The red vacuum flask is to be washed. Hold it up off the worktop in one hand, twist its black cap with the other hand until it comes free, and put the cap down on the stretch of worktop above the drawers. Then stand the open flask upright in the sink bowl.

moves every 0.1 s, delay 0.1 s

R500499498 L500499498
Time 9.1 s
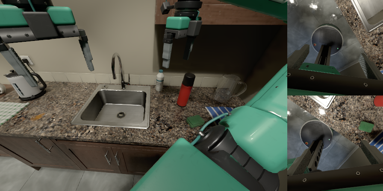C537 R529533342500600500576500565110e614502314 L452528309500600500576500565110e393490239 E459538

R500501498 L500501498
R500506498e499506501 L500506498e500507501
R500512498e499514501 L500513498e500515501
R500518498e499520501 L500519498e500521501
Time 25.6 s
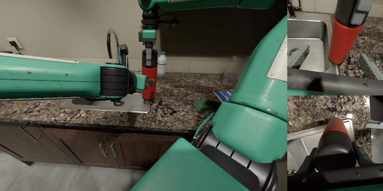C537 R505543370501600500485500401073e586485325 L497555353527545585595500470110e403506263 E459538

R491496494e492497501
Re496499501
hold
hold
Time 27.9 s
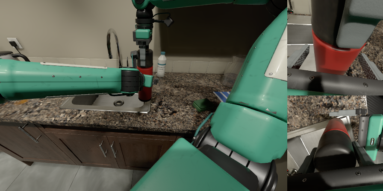C537 R502543369501600501481501402073e583484324 L503563370528544585595500469110e412516274 E459538

L500499498500500500460
L500499498500500500460
L500499498500500500460
L500498498500500500460
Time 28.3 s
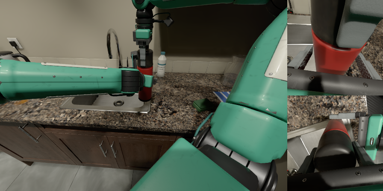C537 R502543369501600501481501402073e583484324 L503564371528544585595500469075e412516274 E459538

R499497498500500501500 L501498498500500500490
L501498498501500500490
R499498498 L501499498501500500490
hold
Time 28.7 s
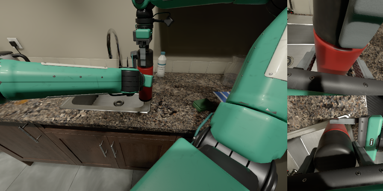C537 R502543369501600501481501402073e583484324 L503563371528544586595500469073e412516274 E459538

hold
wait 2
R499497498500494501500 L501498498500501500500
R499497498500485501500
R500498498500470501500 L502499498500503500500
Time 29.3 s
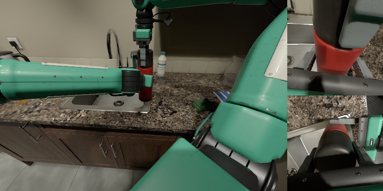C537 R502542369500600501487501401073e584484325 L503563371525544586596500472073e413515275 E459538

R500498498500456500500 L502499497500507501500
R500498498500446500500 L502499497500508501500
R499498498500441500500 L501499497500507501500
R499498499501442500500 L501500497500505501500
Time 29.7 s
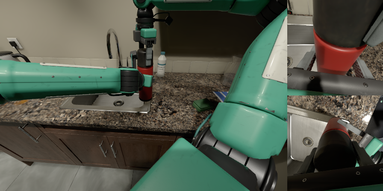C537 R502542368500600500554500416073e587492332 L503563371531543585594500466073e411516274 E459538

R500498499501443500500 L501499497500503501500
R500497499501443500500 L501499497500503501500
R500497499501443500500 L501499497500503501500
R499498500502443501500e501519516 L501499497500503501500
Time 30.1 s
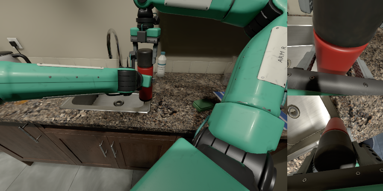C537 R502542368500600498600500492073e588499338 L504563371534543583592500462073e410517274 E459538

R499498500502443501500 L501499497499503501500
R499497500502443501500 L501499497499504500500
R499497499502443502500 L501498496500504500500
R498497499502443502500 L501499496500503500500
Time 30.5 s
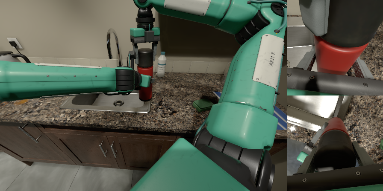C537 R502542368501600498580501560073e589505343 L503563371537544582591501458073e409516273 E459538

R499498500502443502500e500515511 L502499497500503500500
R499498500501443502500 L502499497500503499500
R498498500501443503500 L502499497500503500500
R498497499501443503500 L501498497500503500500
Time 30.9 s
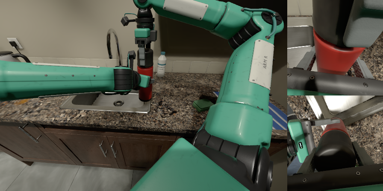C537 R502542368502600498511502599073e588510346 L504564370540544580589501455073e409515272 E459538

R498497498501443503500 L502498496500504499500
R498497498500443503500 L502498497500504499500
R498497499500443503500e500506503 L502498497500503499500
R498497499500443503500 L502498498500503499500
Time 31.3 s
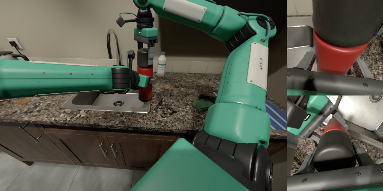C537 R503542369503600499435503576073e587512348 L504564370543545578587501451073e409514272 E459538

R498497498500443503500e501500500 L502498498501503499500
R498497498500443503500 L502498498501503499500
R498498498499443502500e501500499 L502498498501503499500
R498498498499443502500e501500499 L501499498501503499500
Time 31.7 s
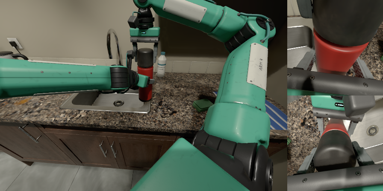C537 R502542369503600500400503494073e588512348 L504564370547544576585500447073e409513271 E459538

R498497498499443502500 L501498498501503500500
R498495498499443502500 L501498498501503500500
R499493498499443502500 L501498498501503500500
R499492498499447501500 L501499498501503500500
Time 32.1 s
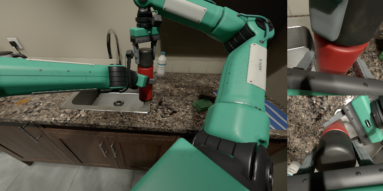C537 R502541369501600501429501430073e587513349 L504563370550544575583499445073e409512271 E459538

R499491498499453501500e497508506 L501500498501503500500
R499491498499466501500e495510508
R498493498500478501500e491522516 L500502499501501501500
R499498499500489500500e491525517
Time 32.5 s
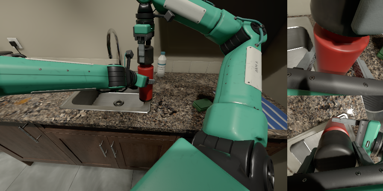C537 R502539369500600501473501404073e586518353 L504564370552544573582500442073e409512271 E459538

R500500499500496500500 L500498498
R500499498
hold
hold
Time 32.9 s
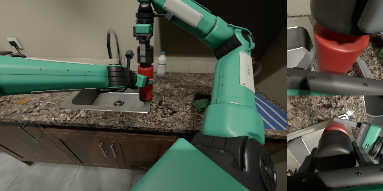C537 R502539369500600500477501403073e584522355 L504564370552544573582500442073e409512271 E459538

E488503
E461509
E428517
E401524
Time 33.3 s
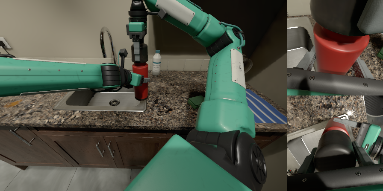C539 R485538368501600500489500401073e568521365 L487563370543544579588500453073e404511259 E452539

E392526
E403524
E434516
hold
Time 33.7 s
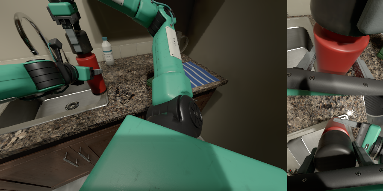C545 R428536351500600501531501405073e505519383 L429561354506544590600500494073e400509219 E427545

hold
hold
hold
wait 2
R501492498500503500500e501494498
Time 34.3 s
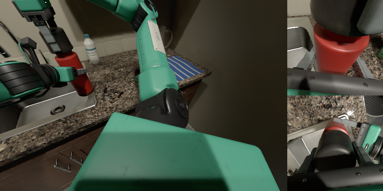C545 R425536349500600501534501406073e501519383 L426561352503544590600500497073e401509216 E426546

R501484498500508500500e502487495
R501470498500516501500e503479491
R504462501500521501500e504474488 L500498498
R514467514500520500500e518477490 L495498496500498500500
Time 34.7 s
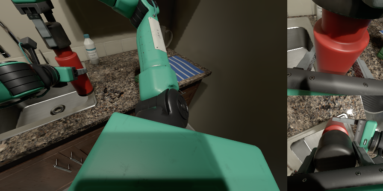C545 R425528349500600500518500402073e502511380 L426561352503544590600500496073e401509216 E426546

R525482529501516500500e533487495 L489499493500495500500
R530503537501512500500e538505504 L480500490500491500500
R529521537501509500500e534521511 L472500487500488500500
R526533534500508500500e530533515 L463500483500485500500
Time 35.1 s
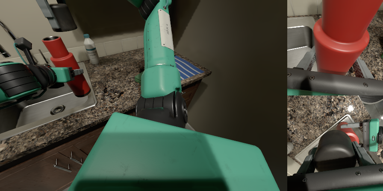C545 R434524362500600500497500400073e516512381 L419561349495544590600500506073e397512213 E426546

R525538531500508500500e528537514 L457501481501483500500
R525538530501508499500e527538512 L455501481501481500500
R525538529501508499500e526537509 L454501481500481500500
R524536528500507500500e525535506 L456500483500482500500
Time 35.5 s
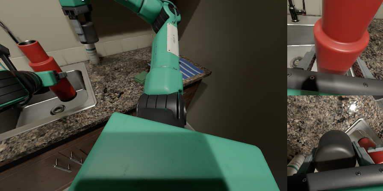C545 R445540375500600500485500401073e529528386 L401562342473544586595500530073e393515207 E426546

R523533526500507500500e524534504 L459500485500483501500
R518526521501506500500e518526502 L467500488500485501500
R513519515501504499500e512518501 L476500491500489500500
R510513510501503499500e508511500 L482499494500493500500
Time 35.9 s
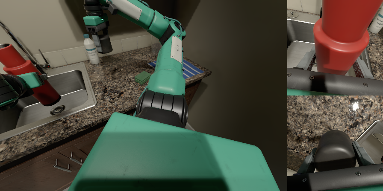C545 R453554385500600500477500403073e536540387 L385563337454544577586500551073e392516206 E426546

R509511509500503500500e510509499 L485499495501494500500
R509511508500502500500e509509499 L485499495501494501500
R510511509500502500500e511506498 L486499495500493501500
R511515511501503500500e520492493 L482499494500492500500
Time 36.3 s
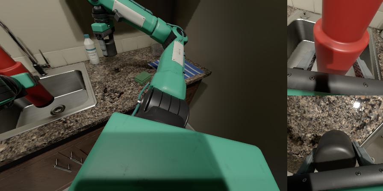C545 R456560389500600500474500404073e540544386 L378563336447543573581500559073e392516207 E426546

R515521516501505500500e531471485 L474499493500489500500
R518527519500506500500e531470483 L466500492500486500500
R519534522500507500500e526476484 L460501492500484500500
R519541523500507500500 L455501493500482500500
